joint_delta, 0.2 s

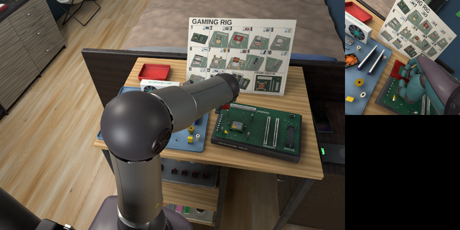R joints 59 9 42 112 23 27 -39, 506 -91 133, 4 5 -100, 100 5 4, 1, tips 17 35 106, 20 56 108, 7 45 63, -11 42 56, -22 42 51. Torso joints 562. Base. Camera -109 -193 774, 62 28 -73, 33 -94 -8

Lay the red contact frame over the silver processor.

R594574528519524448390499t501506498i500492495m500499501r500501500l500500500 B500500500
